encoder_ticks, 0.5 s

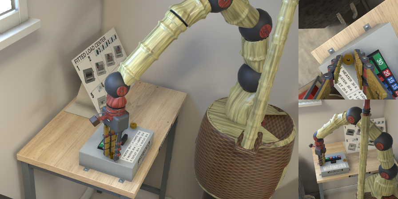R joints -52 16 32 88 0 43 166, 391 454 96, 1 0 -100, 91 -42 1, 30. Torso joints 266. Camera -97 1357 975, 32 -78 -53, -90 -43 10
1461,2233,2416,3050,2044,2535,3942,30,266

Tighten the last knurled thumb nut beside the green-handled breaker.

1462,2228,2412,3051,2045,2546,3890,32,266
